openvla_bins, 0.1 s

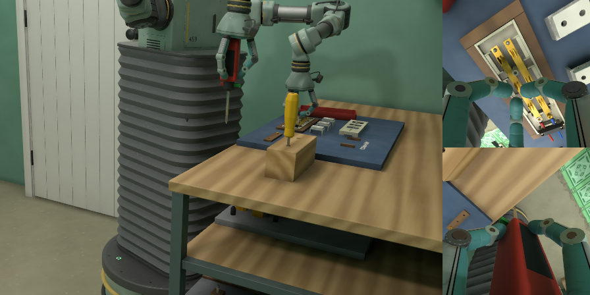R 24 -187 1266, -12 95 27, -99 -14 5, 37, tips 0 -23 144, 25 12 146, -27 11 146. L 254 -105 1663, -1 95 32, 91 14 -39, 13, tips 0 15 133, 12 -7 133, -12 -7 133. Base. Camera 1180, 6 -96 -27

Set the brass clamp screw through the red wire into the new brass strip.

128 128 128 128 128 128 40 128 128 128 128 128 128 128 128 128 127 127 124 128 131 129 30 128 128 128 129 128 128 127 128 128 128 128 128
